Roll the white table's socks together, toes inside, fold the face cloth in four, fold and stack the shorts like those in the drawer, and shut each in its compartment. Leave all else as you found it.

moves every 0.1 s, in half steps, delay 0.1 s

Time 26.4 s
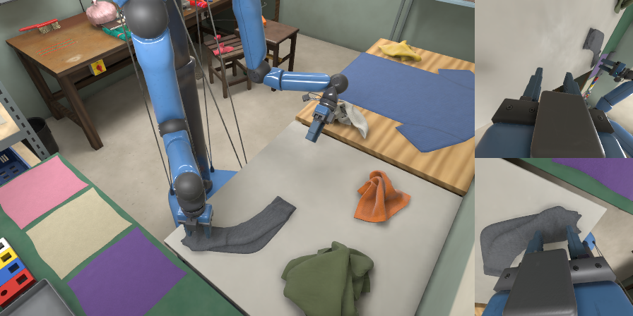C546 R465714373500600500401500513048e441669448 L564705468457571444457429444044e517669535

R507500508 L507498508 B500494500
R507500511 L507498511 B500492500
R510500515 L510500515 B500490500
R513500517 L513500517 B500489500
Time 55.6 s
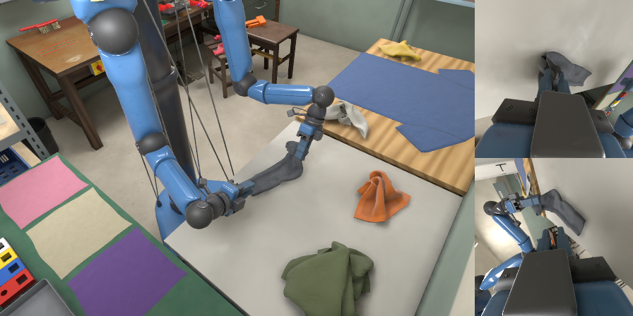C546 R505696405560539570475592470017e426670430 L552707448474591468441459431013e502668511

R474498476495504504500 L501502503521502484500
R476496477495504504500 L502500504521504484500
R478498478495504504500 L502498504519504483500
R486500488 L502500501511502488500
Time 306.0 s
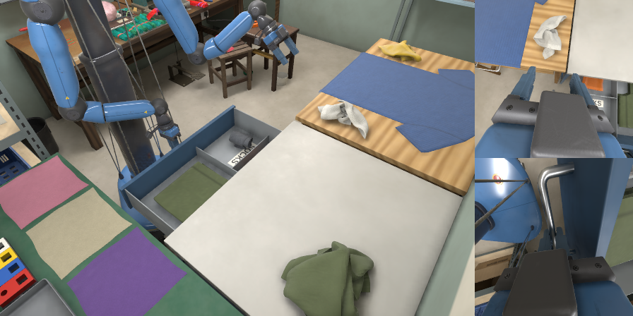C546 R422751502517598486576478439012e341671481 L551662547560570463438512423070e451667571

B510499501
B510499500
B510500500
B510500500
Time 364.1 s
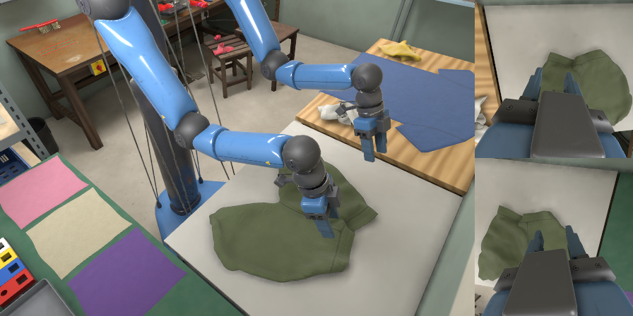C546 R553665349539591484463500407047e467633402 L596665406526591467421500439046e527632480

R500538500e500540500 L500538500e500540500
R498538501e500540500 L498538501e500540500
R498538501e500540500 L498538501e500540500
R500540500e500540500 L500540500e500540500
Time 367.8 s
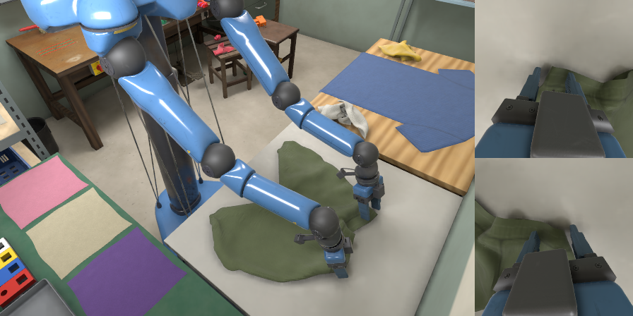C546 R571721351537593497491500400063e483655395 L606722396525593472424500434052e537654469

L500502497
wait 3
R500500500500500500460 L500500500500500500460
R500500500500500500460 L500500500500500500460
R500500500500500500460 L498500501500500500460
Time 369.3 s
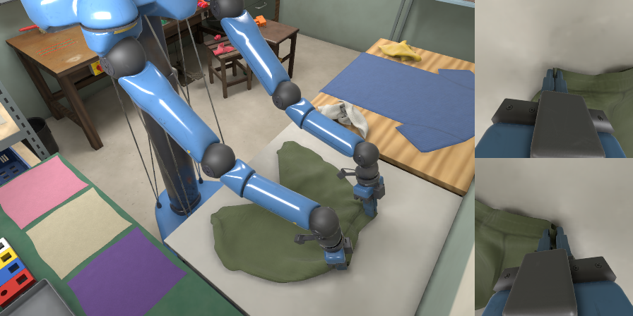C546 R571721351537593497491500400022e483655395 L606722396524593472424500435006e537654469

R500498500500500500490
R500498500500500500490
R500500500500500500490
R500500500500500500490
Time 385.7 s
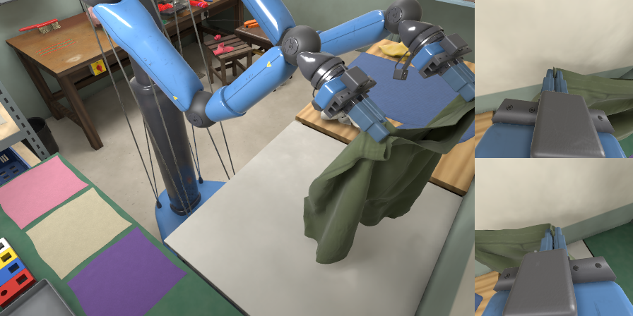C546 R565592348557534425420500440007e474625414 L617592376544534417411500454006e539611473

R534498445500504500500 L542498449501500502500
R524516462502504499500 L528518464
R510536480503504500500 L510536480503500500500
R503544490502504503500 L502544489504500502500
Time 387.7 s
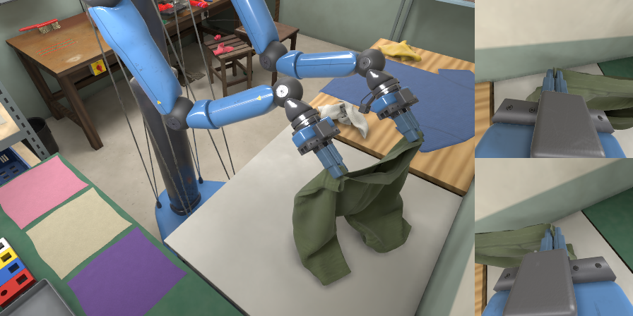C546 R556638367549548427417501444007e455636426 L610638395541548423412500453006e526628489

R474552549502496503500 L474552549504500502500
R474554549504498505500 L474552549504500502500
R473554550505498504500 L474554549504500502500
R473552550504498502500 L474552549504500502500
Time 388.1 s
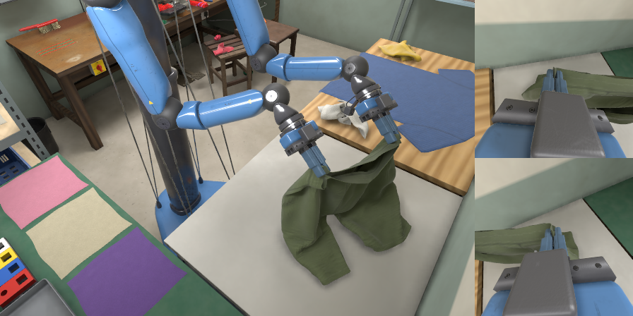C546 R550650378550551430418500442007e445639430 L604650406540551424411500454006e518634497

R474552549504496502500 L474552549504500502500
R475554551504496502500 L474552549504500502500
R474554549504498502500 L473552550504500502500
R474552549504498502500 L473552550506500501500
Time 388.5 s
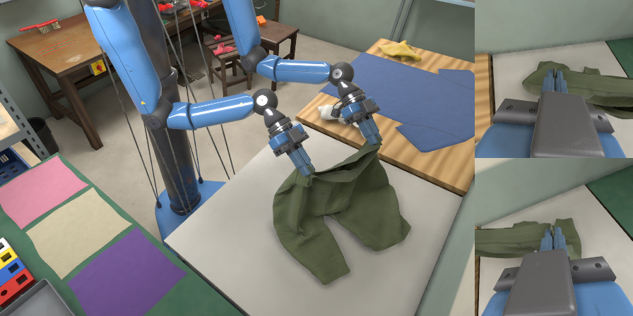C546 R545662389551554432420501440007e437641432 L598662417539554425411500454006e510638505

R474552549505496504500 L475554551506500501500
R476552548505496504500 L476552548505500504500
R476552545506496505500 L476550545505500504500
R478552544506494505500 L478550544508500504500
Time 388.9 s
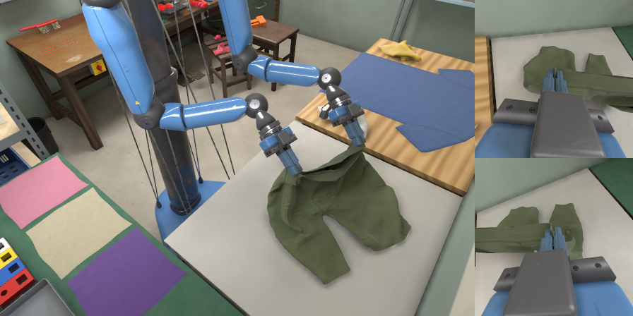C546 R539674400551557436421501438007e430642433 L592674429538558428411500454006e502641511

R478550544506494505500 L477552542508500504500
R478550544506494505500 L478550544508500504500
R477550542508494507500 L478550544508500504500
R477550542506494505500 L478550544508500504500
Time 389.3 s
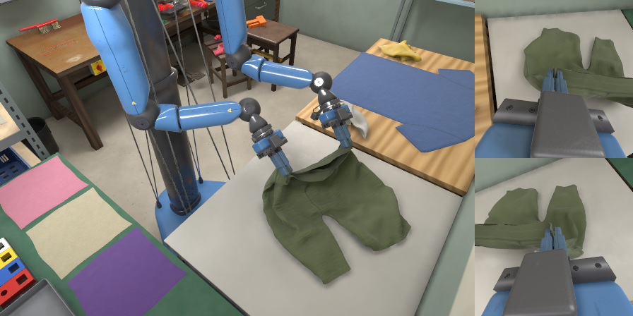C546 R534686409551562441424500435007e426642433 L587685438536563431411500454006e496642515

R476552545506494505500 L478550544507500502500
R478550544506494505500 L475550543507500502500
R478550544508494507500 L476550545508500504500
R476552545508494507500 L476552545511500504500
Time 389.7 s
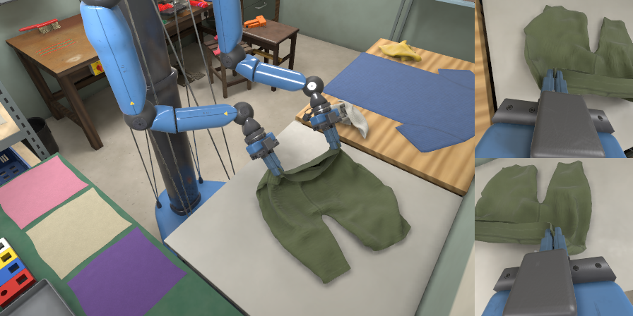C546 R529697419551567446427500432007e423642433 L582697448534567435411500454006e491642518

R477552547509492508500 L476552545511500504500
R477552547509490508500 L475554546512500506500
R475552546509490508500 L476552548512500506500
R475554546510490510500 L476552548512500506500
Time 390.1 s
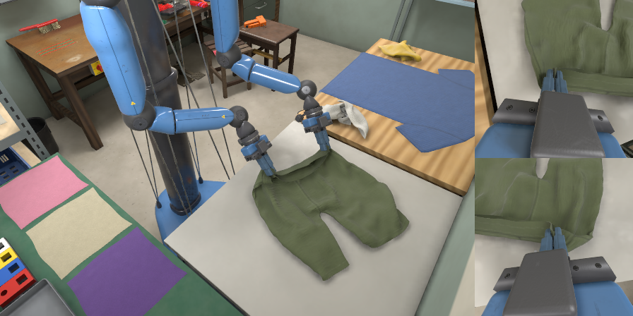C546 R524709429550573453431500427007e422642432 L577709458531574440411500454006e487642520

R477550542507492510500 L478548544509500506500
R485530526505494506500 L485530526505500504500
hold
hold
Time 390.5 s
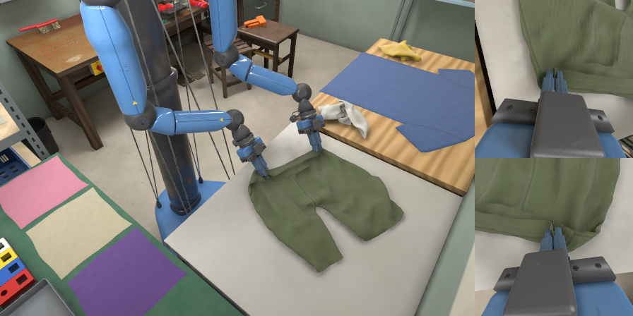C546 R520717437548577459435500424007e423642432 L573717466529578444411500454006e485642521

hold
hold
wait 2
R502488499498492497500 L500490500488500494500
R505478496494484492500 L500478500478500487500
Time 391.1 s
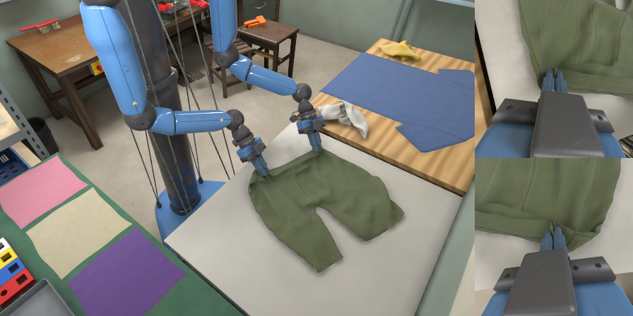C546 R520717437548578459435500424007e423642432 L573717465529578445411500454006e485642521

R504476495493482490500 L498474501475500486500
R501476494494484492500 L498476501475500486500
R500484497496490495500 L501486502484498492500
R502494499
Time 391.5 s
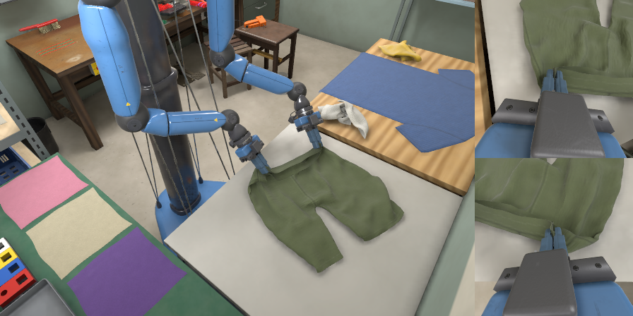C546 R521712436557573463445500416007e417642430 L573712465536564432411500454006e481642521

L500500500500500500500
L500500500
hold
hold
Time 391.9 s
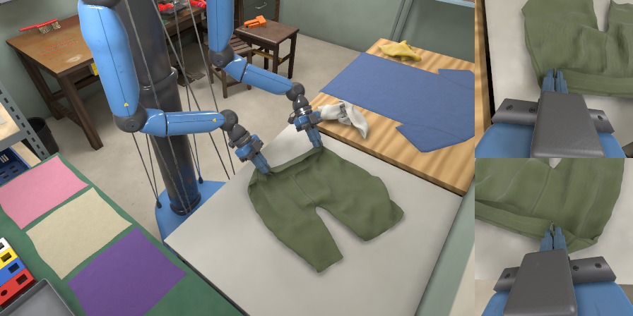C546 R521712435559572463447500415007e416642430 L573711466537562431412500453006e480642521

hold
R498500501
hold
hold
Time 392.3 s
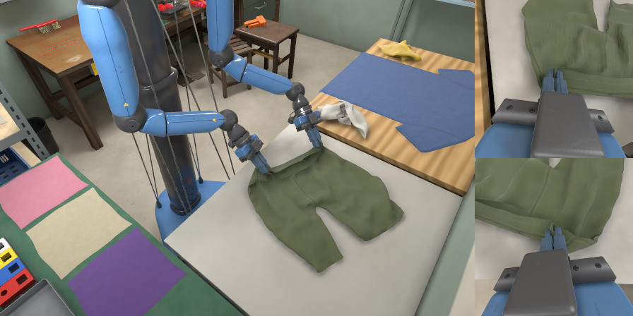C546 R521712436559572463447500416007e416642430 L573711466537562431412500453006e480642521

R497500500500500500540 L500500500500500500540
R497500500499500498540 L500498503500500500540
R498500501499500498540 L498498504500500500540
R497500502500500500539 L498500504500500500540
L497500502499500498530
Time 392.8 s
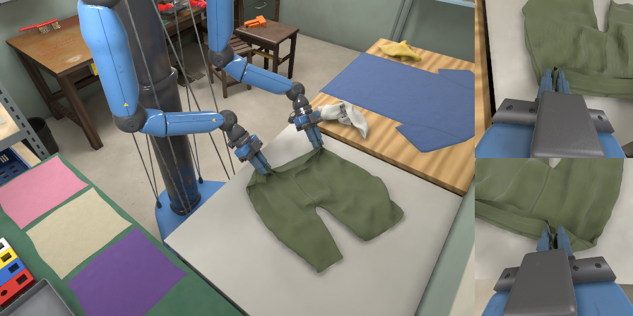C546 R520712436559572463447500415025e416642430 L573711466537562431412500453020e480642521

R497496500 L498496504500500500500
R493482498503500508500 L499482508509496506500
R488466494508500514500 L499466516517492510500
R487456492511500514500 L499458518518490511500
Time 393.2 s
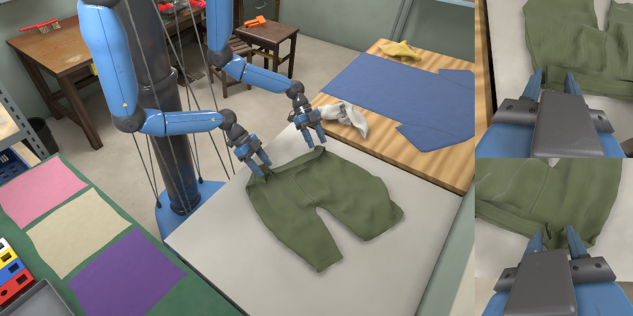C546 R519710436557573463447500415050e415642429 L573710467537564433412500452046e478642522

R486456488509500516500 L497456520518488511500
R485454469509502516500 L498454517522490513500
R485450449512506516500 L496452515525492517500
R483448440513508518500 L496450515525492517500
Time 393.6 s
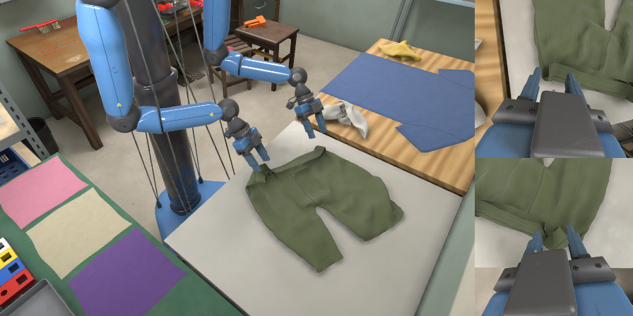C546 R516700432548582469446500416050e411641430 L572700471535577446416500445050e475641523

R483448440510508517500 L496450515523492518500
R483446440510508517500 L495448514524492519500
R484450445510508517500 L495452514523494518500
R491470467 L496470508514496509500
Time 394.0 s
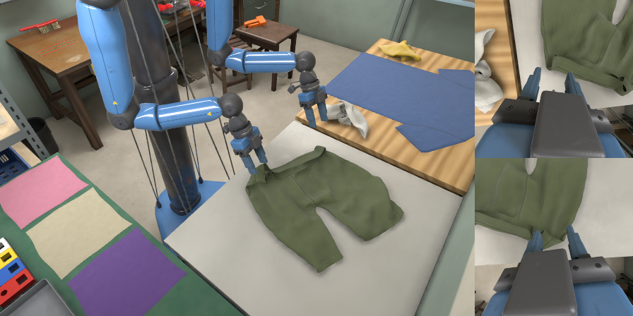C546 R512689418535590476442501419050e412641433 L571688475527589464420500440050e480642522

R497492490
hold
R500498500500500500500
hold
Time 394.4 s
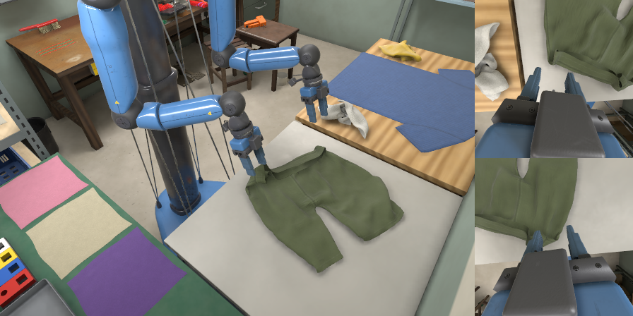C546 R511685414531592477440500420050e414642434 L570685476524593471421501438050e483642522

R500500500
hold
hold
R502500499 L502500499
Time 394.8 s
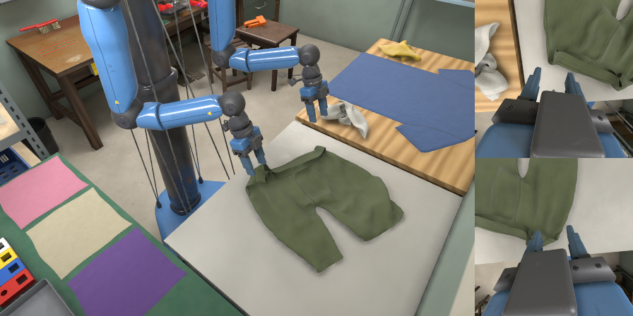C546 R511685414531593477440500420050e414642434 L570685476524593471421501438050e483642522

hold
hold
L500500500
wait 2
R505522516507504510494 L513524488504504505494
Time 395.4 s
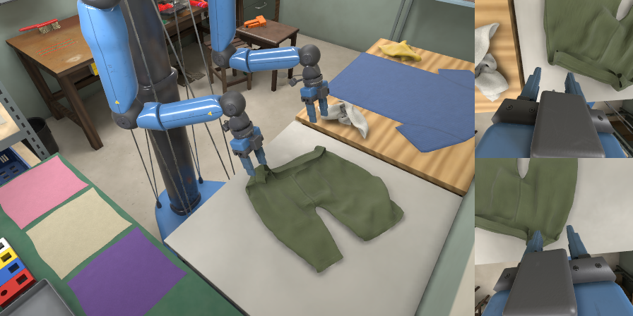C546 R511685414531592477440500420050e414642434 L571685476524593470421501438050e483642522

R508544531513508518500 L525548477509508508500
R513552535514508519500 L531556472510508507500
R512552533516508518500 L531556472510508507500
R511552534516508518500 L530554473510508507500
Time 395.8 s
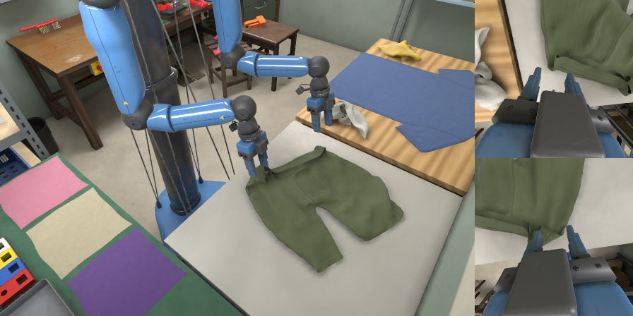C546 R513694420518597484436500423046e421642433 L576695471517595475418500443044e491642518

R507546532516506518500 L527548475509508506500
R503526520510504510500 L514528485505504504500
hold
L498498501
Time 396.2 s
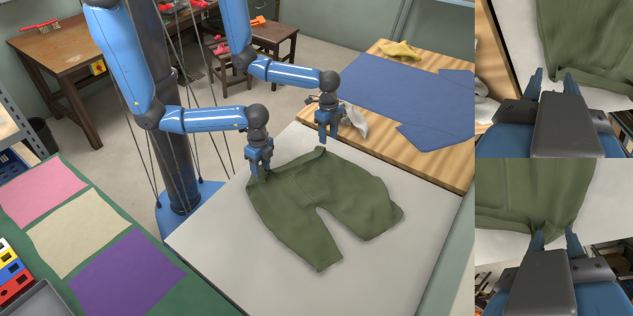C546 R515702426507599493433499426044e430642433 L581704466512597480416499446044e501641513

R498498501500500500500
hold
hold
R502504499508490494486 L501502502495502504492
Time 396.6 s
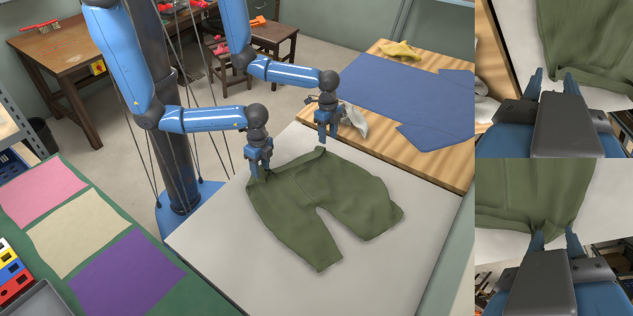C546 R514702426507599493433500426044e430642433 L580703467513597480416500446044e501641513

R502506499517482490500 L498502504493502508500
R502506499519478489500 L496500505492502509500
R503506500519478486500 L495500504492502509500
R503508500520478487500 L495502504492502509500
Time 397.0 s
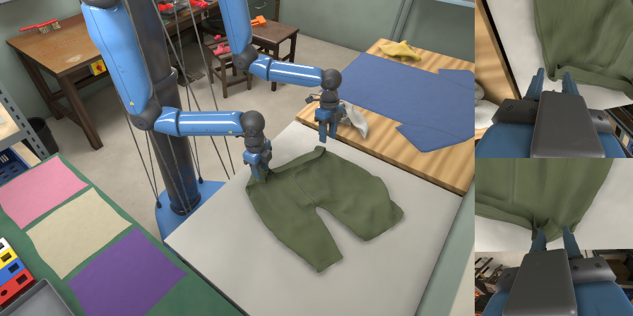C546 R515703426515599506444513418030e428642432 L580704467507596474415492448036e502641513

R502508499519478489500 L498502504492502509500
R502506499518478487500 L499500506492502509500
R502506499519478489500 L498500504492502509500
R503506500519480489500 L496502505490502510500
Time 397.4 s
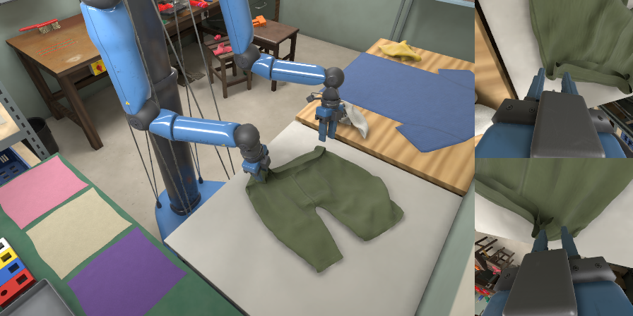C546 R515705426522595524460531414030e426642432 L579704468500595468415483450036e504640514

R500504500519480489500 L496502505492502509500
R500504500520478487500 L496500505492502509500
R500504500520478487500 L496500505493502510500
R499506498519478489500 L498500504492502509500
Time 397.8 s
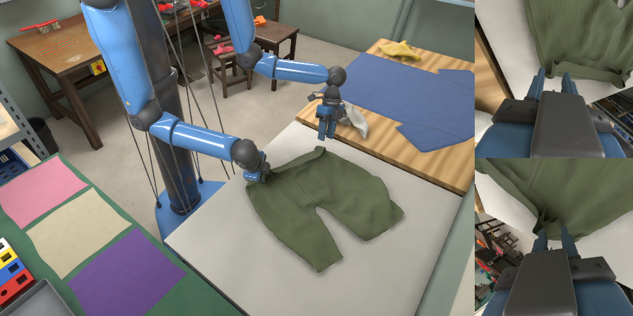C546 R516706426525587542478547415030e428642431 L579704469493592462416473452036e506640514

R500506500519478489500 L497502502492502509500
R499514506518480491500 L496510501488504511500
R497522510518480497500 L495518496485506514500
R498526511518480497500 L496520495485506516500
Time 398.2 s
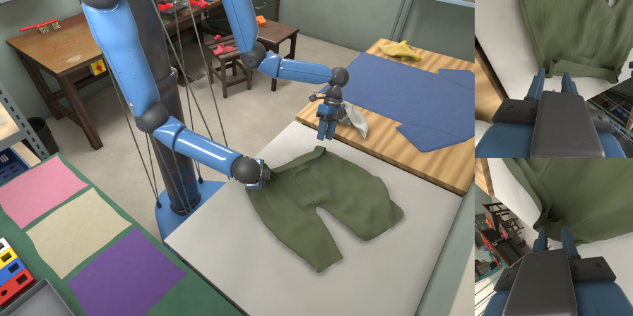C546 R515709426523578558496560420030e433642428 L578706470484588454417463457036e510639514

R498526511519480496500 L495520494485508516500
R498526511518480497500 L495520494484508515500
R497524510516482498500 L496518495485506514500
R498514507510490497500 L498508497492504509500
